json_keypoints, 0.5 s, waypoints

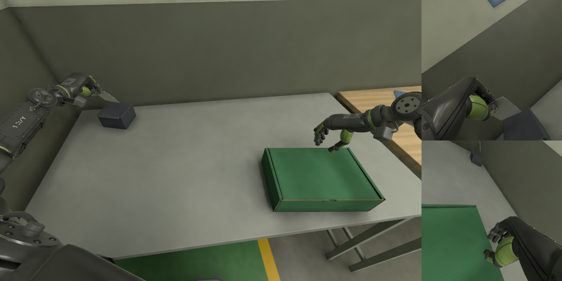R 612 -170 154, 1 2 -100, 45 89 2, 24, tips 15 27 124, 21 67 125, 4 66 125, -13 68 122, -28 69 109. L 555 687 201, 64 13 -76, -74 -16 -65, 0, tips 14 -40 124, 20 -50 126, 3 -53 125, -13 -45 121, -28 -49 110. Base. Head 21 46. Camera 98 31 596, 65 25 -72, 36 -93 0
{"right": {"points": [611.2, -171.9, 274.1, 601.9, -189.7, 153.7, 622.1, -150.1, 154.5], "thumb": [14.9, 27.3, 124.3], "index": [20.9, 67.0, 125.3], "middle": [4.4, 66.4, 125.1], "ring": [-12.9, 67.6, 121.6], "little": [-27.8, 69.3, 109.2]}, "left": {"points": [478.1, 671.1, 292.0, 547.5, 685.4, 194.6, 562.3, 688.5, 207.7], "thumb": [14.3, -40.0, 124.1], "index": [20.5, -50.2, 125.6], "middle": [3.5, -52.7, 124.9], "ring": [-12.5, -45.5, 121.5], "little": [-27.7, -49.3, 109.7]}, "base": [0.0, 0.0, 0.000], "head": [0.365, 0.799]}

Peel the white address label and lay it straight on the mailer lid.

{"right": {"points": [611.4, -171.8, 274.2, 602.2, -189.6, 153.8, 622.3, -150.2, 154.5], "thumb": [14.7, 27.1, 124.3], "index": [20.8, 67.2, 125.3], "middle": [4.4, 65.7, 124.3], "ring": [-12.9, 67.5, 121.6], "little": [-27.7, 69.2, 109.2]}, "left": {"points": [476.8, 670.8, 298.5, 546.1, 684.9, 201.1, 561.0, 688.0, 214.1], "thumb": [16.2, -50.1, 120.9], "index": [19.9, -42.2, 122.9], "middle": [3.8, -49.9, 123.6], "ring": [-12.5, -45.2, 121.3], "little": [-27.7, -49.2, 109.7]}}
